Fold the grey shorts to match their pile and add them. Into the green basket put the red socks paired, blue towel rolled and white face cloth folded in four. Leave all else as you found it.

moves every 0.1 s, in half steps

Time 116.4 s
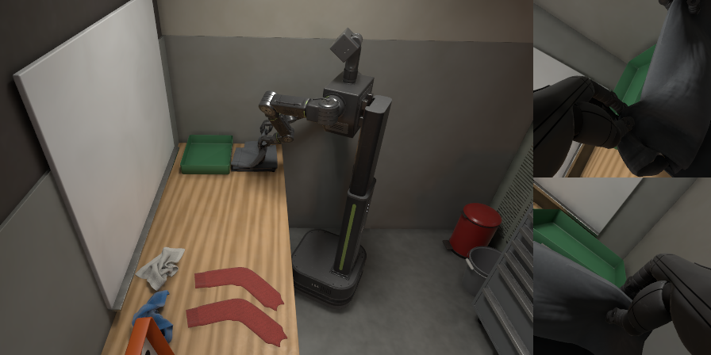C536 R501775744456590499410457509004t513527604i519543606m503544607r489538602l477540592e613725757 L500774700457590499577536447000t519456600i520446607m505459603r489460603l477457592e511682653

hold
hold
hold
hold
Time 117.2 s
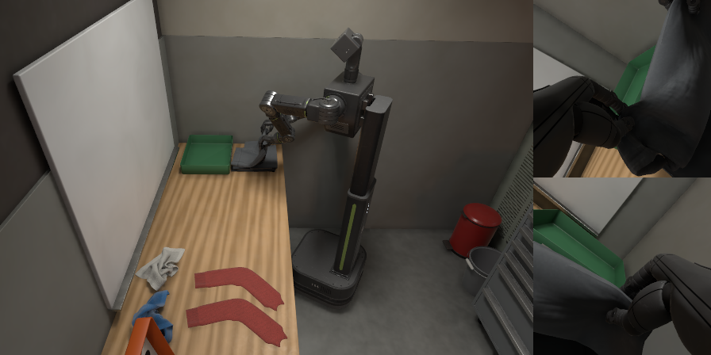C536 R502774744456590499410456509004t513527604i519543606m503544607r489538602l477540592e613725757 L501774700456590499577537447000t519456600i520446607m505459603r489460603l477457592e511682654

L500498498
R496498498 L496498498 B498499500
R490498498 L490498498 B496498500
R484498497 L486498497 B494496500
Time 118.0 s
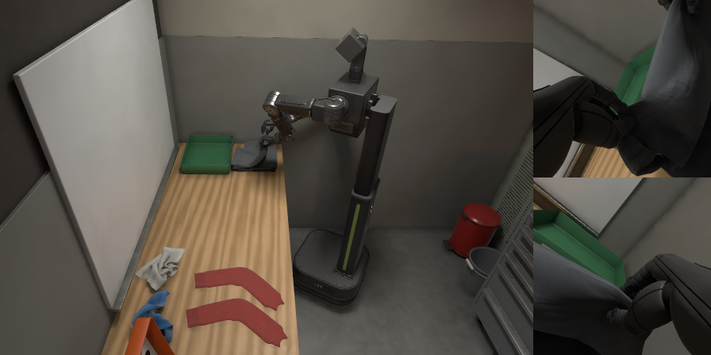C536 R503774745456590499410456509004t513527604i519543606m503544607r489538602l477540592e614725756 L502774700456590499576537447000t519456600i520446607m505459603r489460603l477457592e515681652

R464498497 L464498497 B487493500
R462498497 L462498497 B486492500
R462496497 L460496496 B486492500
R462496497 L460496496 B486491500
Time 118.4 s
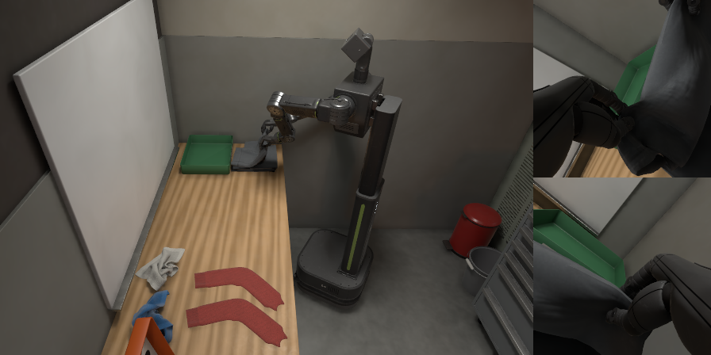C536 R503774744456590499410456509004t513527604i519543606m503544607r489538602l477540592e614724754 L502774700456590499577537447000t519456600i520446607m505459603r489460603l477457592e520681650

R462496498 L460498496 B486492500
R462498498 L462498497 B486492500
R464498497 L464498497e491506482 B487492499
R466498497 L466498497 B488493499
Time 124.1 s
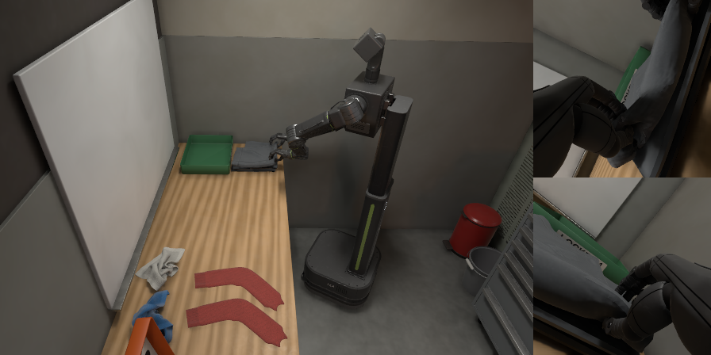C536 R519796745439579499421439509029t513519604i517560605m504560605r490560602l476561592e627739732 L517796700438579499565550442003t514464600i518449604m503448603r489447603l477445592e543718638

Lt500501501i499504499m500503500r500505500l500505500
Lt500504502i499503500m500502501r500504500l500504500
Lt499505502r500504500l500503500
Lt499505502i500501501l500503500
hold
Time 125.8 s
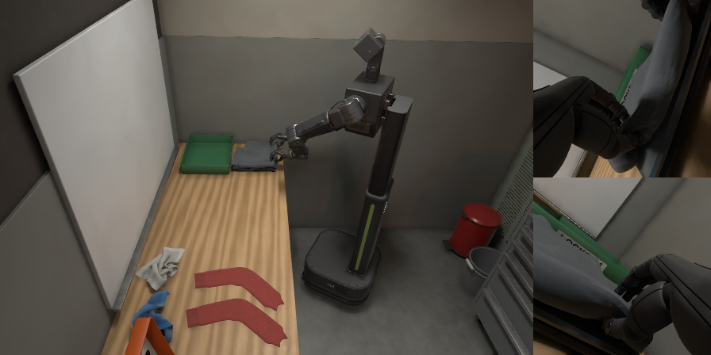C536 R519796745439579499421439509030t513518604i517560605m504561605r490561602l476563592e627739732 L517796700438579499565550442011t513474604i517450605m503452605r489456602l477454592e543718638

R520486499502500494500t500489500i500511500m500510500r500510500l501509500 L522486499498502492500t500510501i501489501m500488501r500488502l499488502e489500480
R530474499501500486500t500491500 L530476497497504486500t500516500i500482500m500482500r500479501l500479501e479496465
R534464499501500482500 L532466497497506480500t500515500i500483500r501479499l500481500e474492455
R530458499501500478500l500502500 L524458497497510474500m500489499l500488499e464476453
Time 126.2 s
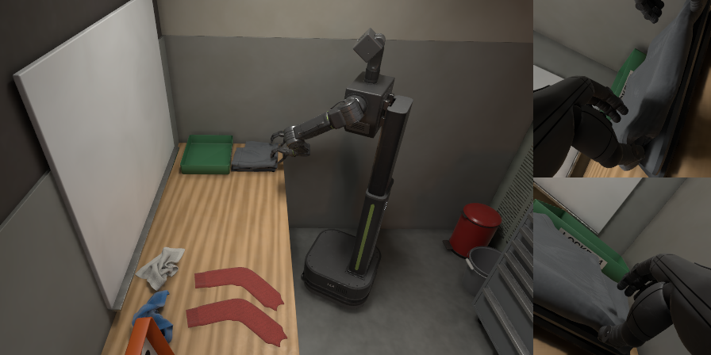C536 R523792745445584499417445509049t513508604i517570605m504570605r490570602l477571592e634739737 L522793700446584499568543440044t513489605i518432605m503434606r489435603l476433593e540717634

R520454497501500478500l500502500 L512452494495512468500r500492499l501492498
R512452496501500478500 L500450490495514466500m500496500
R506450496499500480500l500501500 L495448486495514466500
R504452498499498480500 L493450482495512468500r500499500
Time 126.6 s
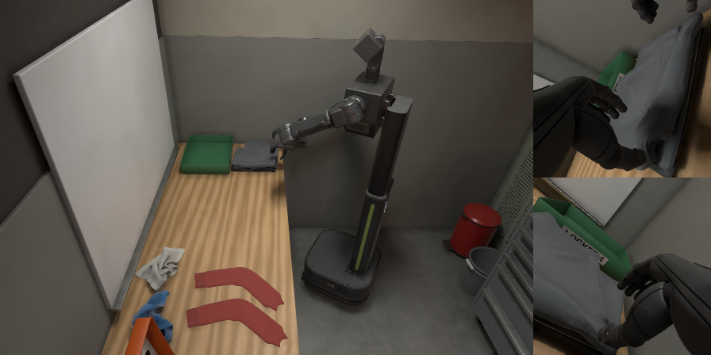C536 R525785745456590500411456509050t513508604i517571605m504570605r490570602l477573592e636732749 L523785699463593500570528434050t513492604i518430605m503429605r489430602l477428591e533710625

R502454498501498480500 L495452480495510468500
R500456498501496480500 L493456478497508474500
R498460496501496480500 L491460476499504478500e476454461
R496460496501496480500 L485462471501502484500e480456461
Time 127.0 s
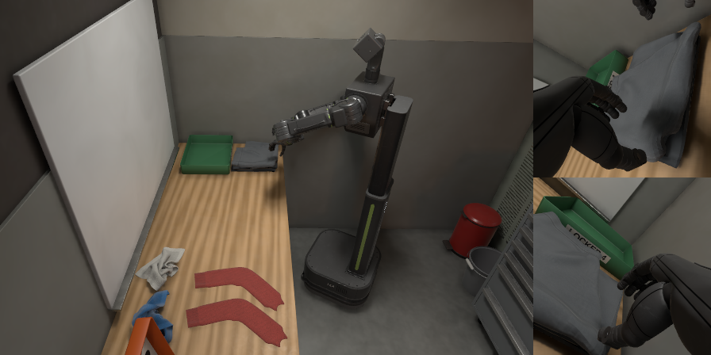C536 R526778745466594500406467507050t513508604i517571605m504570605r490570602l477573592e633723757 L522778695477597500570516430050t513492604i517430605m503429605r489429602l477427591e527701617

R494462494501494480500 L481464465501500486500e482458457
R492464494501494478500 L476464461501500486500e484460451
R490464492501494478500 L470466457501500486500e486460447
R488466492501494480500 L464466453501500486500e488456443
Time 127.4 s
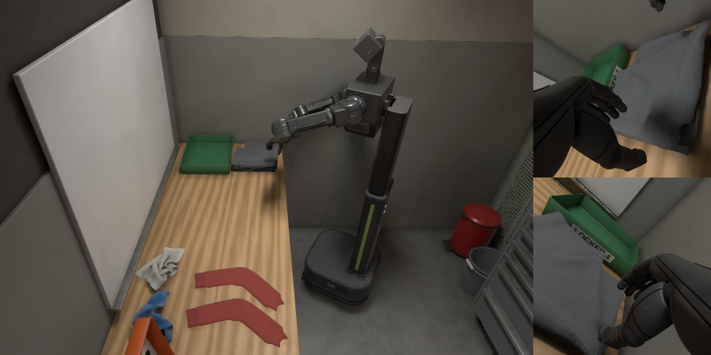C536 R525774744474597499404474505050t513508604i517571605m504570605r490570602l477573592e629717762 L518772689485599500571510430050t513492604i517430605m503429605r489429602l477427591e524694609

R500500500500500500500 L510510512500500504500e503512516
hold
R502500498
hold
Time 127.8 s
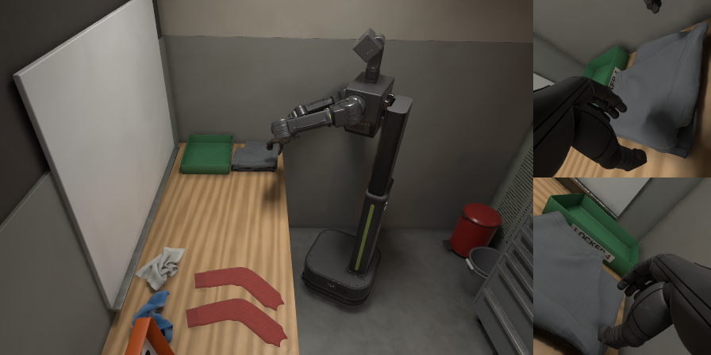C536 R525774744474597499404474505050t513508604i517571605m504570605r490570602l477573592e629717761 L519774691483599500571512430050t513492604i517430605m503429605r489429602l477427591e525695611

hold
B500503503
B498514513
B496529527
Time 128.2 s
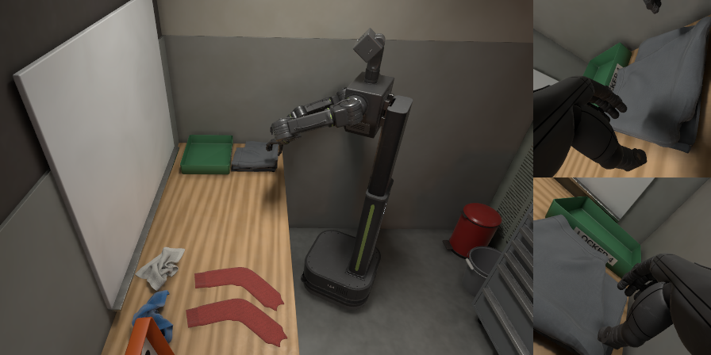C536 R522775740474596498404474503050t513508604i517571605m504570605r490570602l477573592e627717759 L518774687482598499572512432050t513492604i517430605m503429605r489429602l477427591e525696608

B493543541
B492551549
B491553550
B492547545
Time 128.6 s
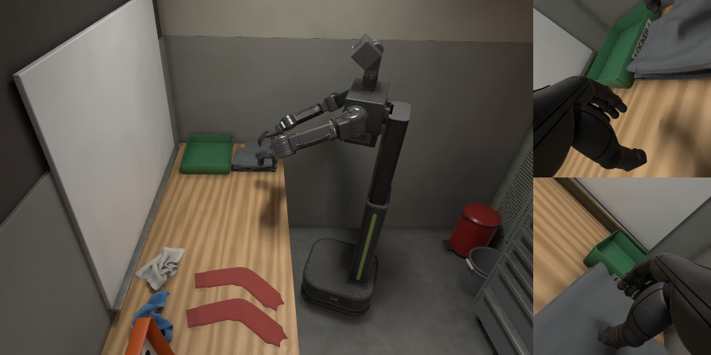C536 R503774700475597496404474490050t513508604i517571605m504570605r490570602l477573592e606717738 L506774647483599498581512443050t513492604i517430605m503429605r489429602l477427591e525696574

B494536534
B497519519
B500506508
B503500507
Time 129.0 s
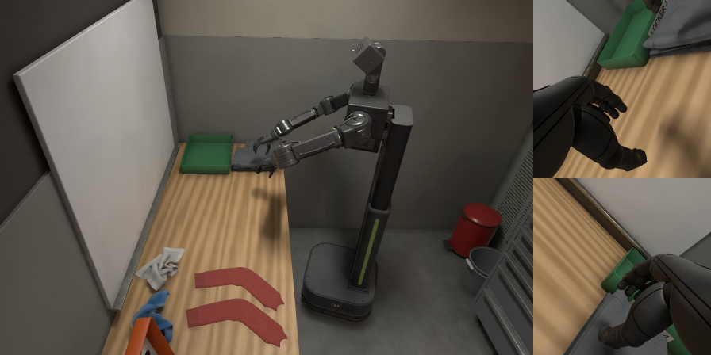C536 R499774687475597494405474485050t513508604i517571605m504570605r490570602l477573592e597717727 L504774634483598496584512447050t513492604i517430605m503429605r489429602l477427591e526696558

L502500506 B507502514
B510505524
B513508533
B516509540
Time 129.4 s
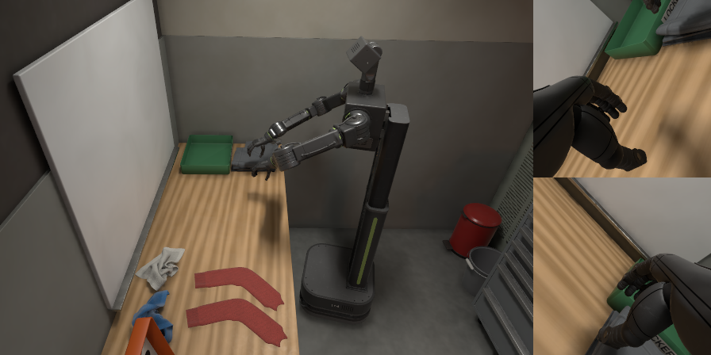C536 R489774677475597492406474478050t513508604i517571605m504570605r490570602l477573592e586717723 L498774624484599495588512453050t513492604i517430605m503429605r489429602l477427591e526696551

B519511547
B521512554
B523514560
B526515566
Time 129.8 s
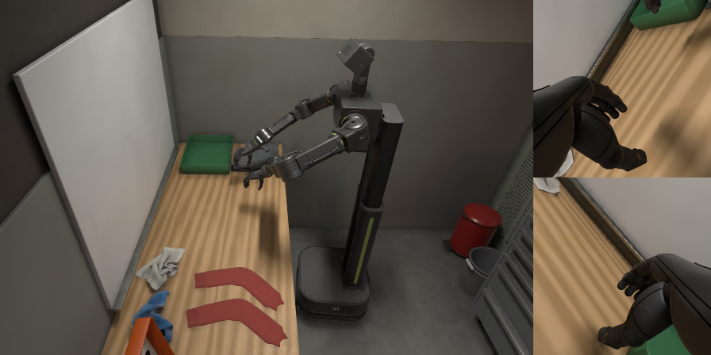C536 R471774651477597488411474463050t513508604i517571605m504570605r490570602l477573592e561717713 L489774601484598492594512468050t513492604i517430605m503429605r489429602l477427591e528696534

B528517571
B529518576
B531519579
B532520582
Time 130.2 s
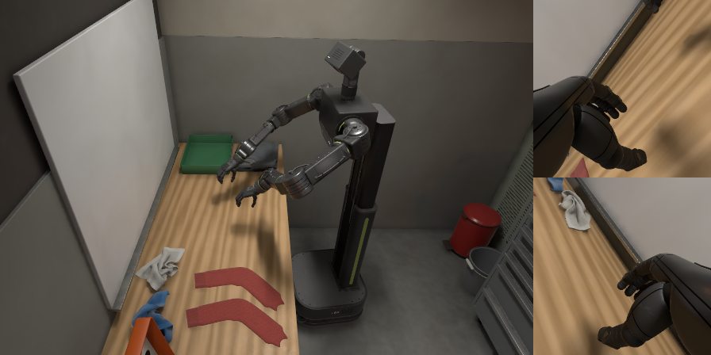C536 R454774611480597483421474444050t513508604i517571605m504570605r490570602l477573592e529717692 L482774566487599489599512489050t513492604i517430605m503429605r489429602l477427591e535696510

B533520585
B533521587
B534521588
B534521587
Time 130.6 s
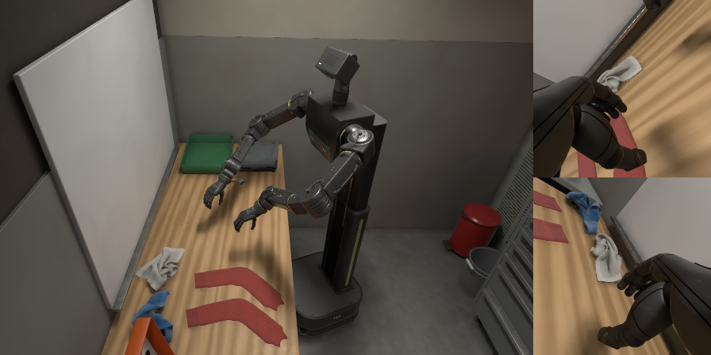C536 R445774562485597479437474426050t513508604i517571605m504570605r490570602l477573592e498717660 L484774526490599486598512514050t513492604i517430605m503429605r489429602l477427591e549696484

B533520586
B532520585
B532520583
B531519580
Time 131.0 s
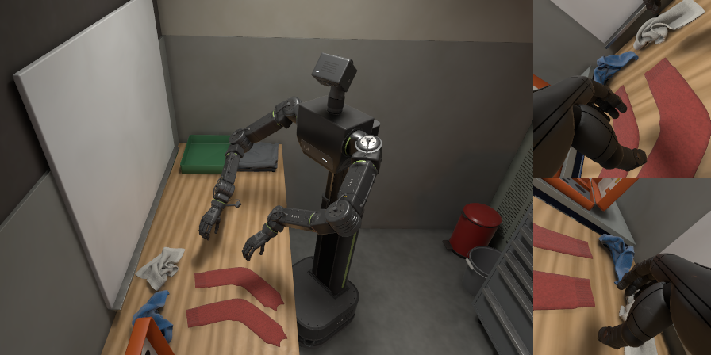C536 R449774514490597476457474414050t513508604i517571605m504570605r490570602l477573592e476717622 L496774489493599484592512537050t513492604i517430605m503429605r489429602l477427591e569696464

B529518576
B527517571
B526516566
B524514560
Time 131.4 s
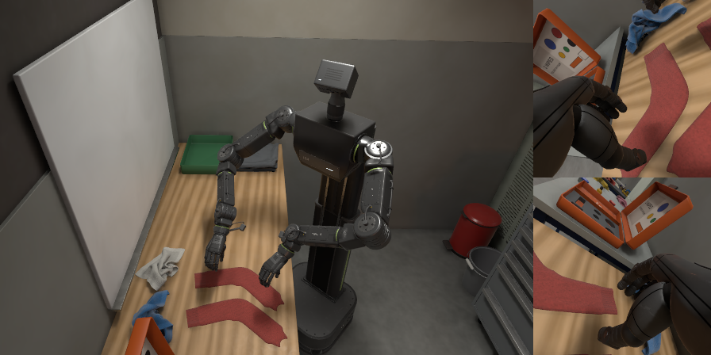C536 R461774476495597474475474407050t513508604i517571605m504570605r490570602l477573592e466717586 L512774460497599483583512555050t513492604i517430605m503429605r489429602l477427591e589696451

B521512554
B518510547
B516509540
B513507532
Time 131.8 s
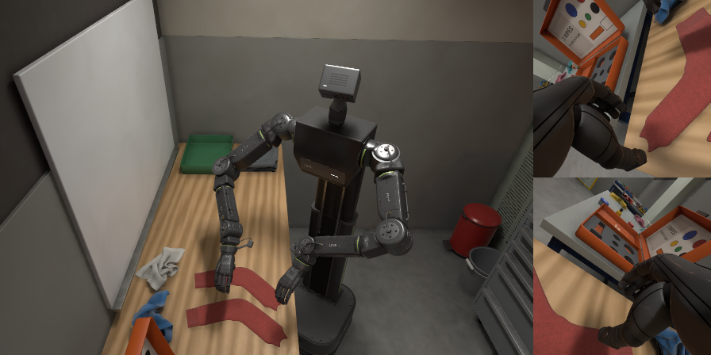C536 R473774453499597474488474404050t513508604i517571605m504570605r490570602l477573592e463717561 L525774444499599483575512565050t513492604i517430605m503429605r489429602l477427591e604696444

B510505524
B506503516
B503502509
hold
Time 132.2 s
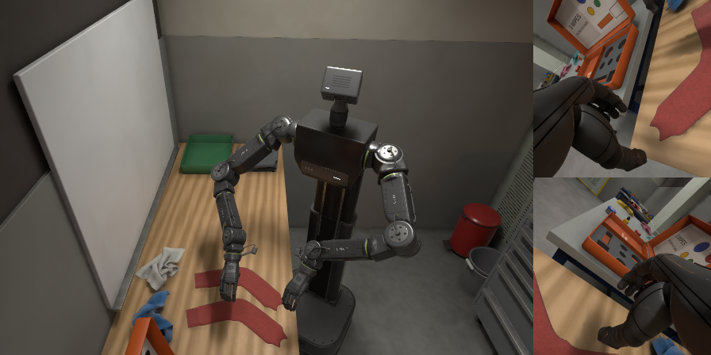C536 R477774446500597474492474404050t513508604i517571605m504570605r490570602l477573592e463717551 L530774439500599483572512569050t513492604i517430605m503429605r489429602l477427591e610696443

hold
hold
hold
hold
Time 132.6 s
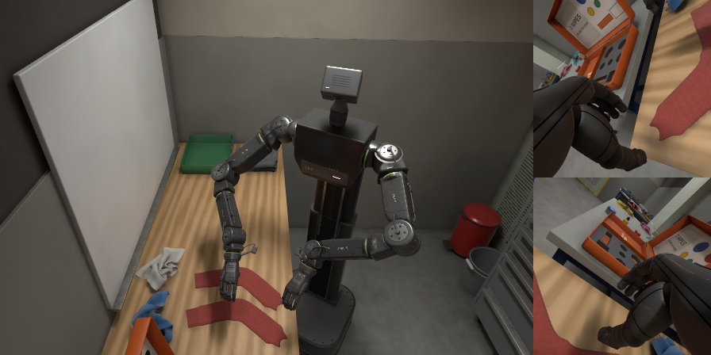C536 R477774447500597474492474404050t513508604i517571605m504570605r490570602l477573592e463717551 L530774440500598483572512568050t513492604i517430605m503429605r489429602l477427591e610696443

hold
hold
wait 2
R502504502 L502504502
R502518502e502518496 L502518502e498518500
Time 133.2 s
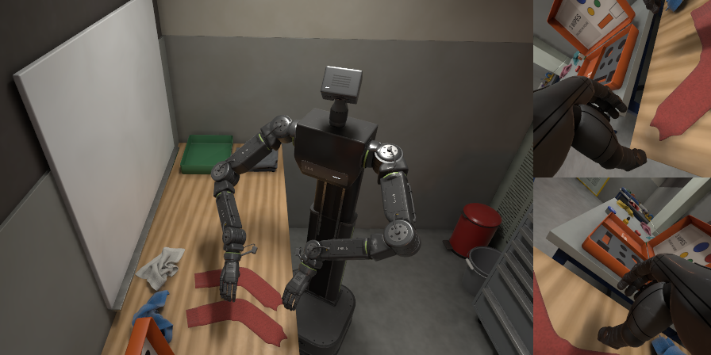C536 R477774447500597474492474404050t513508604i517571605m504570605r490570602l477573592e463717551 L530774440500598483572512568050t513492604i517430605m503429605r489429602l477427591e610696443

R502536500e502536496 L502536502e498536500
R502554500e502552496 L502554500e498554502
R502560500e502556496 L500560500e498560502
R502558502e502556496 L500558500e498560502
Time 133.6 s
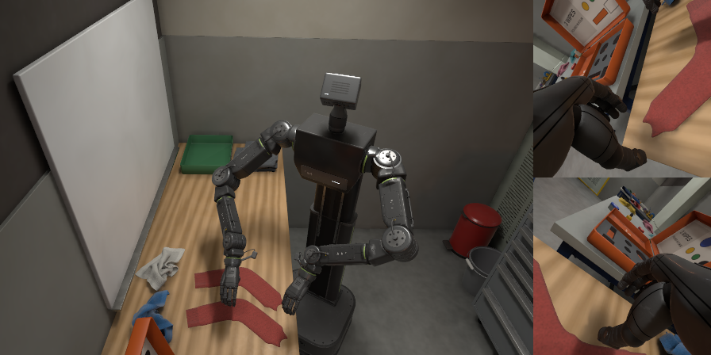C536 R477782447500597474492474404050t513508604i517571605m504570605r490570602l477573592e464725551 L530782440500599483572512568050t513492604i517430605m503429605r489429602l477427591e610703443

R502556502e502556498 L500556502e498556502
R502552502e502554498 L502552502e498554500
R502550502e500552496 L502550502e498552500
R502542502e496548498 L502542502e500546498
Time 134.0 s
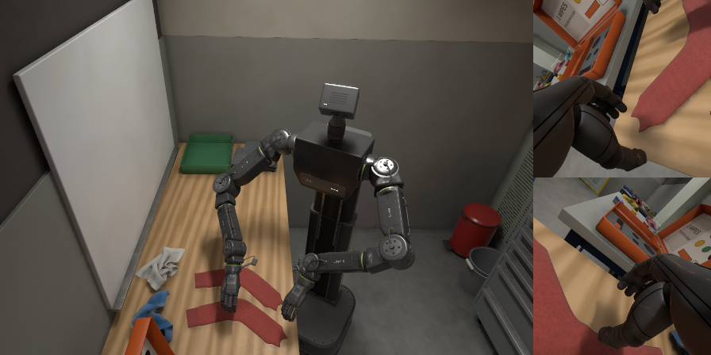C536 R477792447500597474492474404050t513508604i517571605m504570605r490570602l477573592e464734551 L530791440500598483572512568050t513492604i517430605m503429605r489429602l477427591e610713443

R500528502e494536498 L502528500e500534496
hold
hold
R502498502
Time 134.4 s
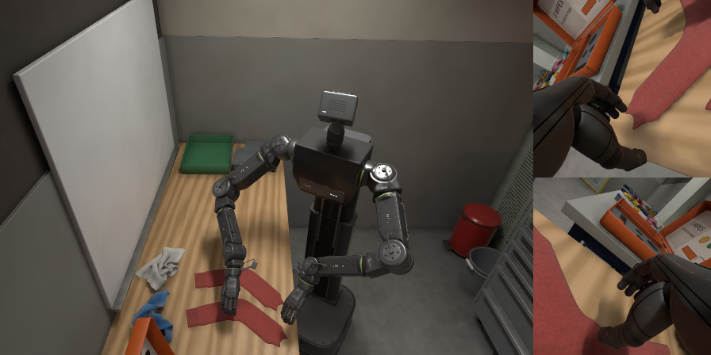C536 R477795447500597474492474404050t513508604i517571605m504570605r490570602l477573592e463738551 L530795440500598483572512568050t513492604i517430605m503429605r489429602l477427591e610717442

hold
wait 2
R489500516502498500500 L496500510502500500500
R477500529504496500500 L489500520
R458500548508494500500 L481500529504498500500
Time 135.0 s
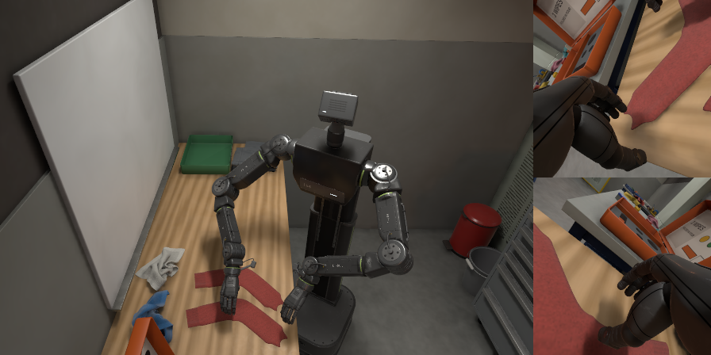C536 R476795448500597475493475403050t513508604i517571605m504570605r490570602l477573592e462737553 L529795440500599483572512569050t513492604i517430605m503429605r489429602l477427591e609717443

R448500560510492500500 L475500537506496500500
R441500568512490500500 L472500541508496500500
R439500568512490502500 L472500541508496500500
R441500566512490502500 L474502541508496500500
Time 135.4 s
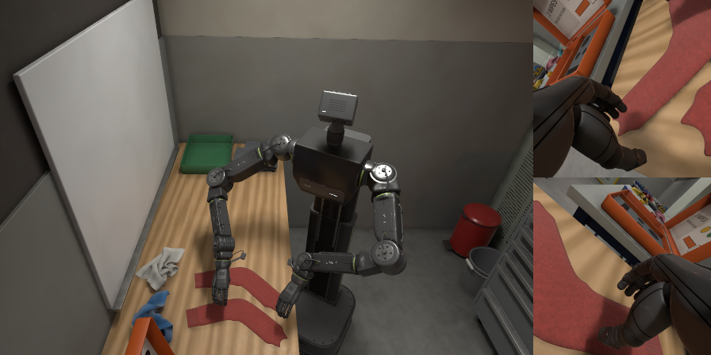C536 R466796459500598481498481402050t513508604i517571605m504570605r490570602l477573592e456729559 L525795447500599487570509570050t513492604i517430605m503429605r489429602l477427591e605719444

R445502564512490500500 L474504539508496500500e466508509
R450502562512488500500 L476506539508496500500
R450504560512488500500 L476504539508498500500
R452506556512490502500 L476506539508498500500
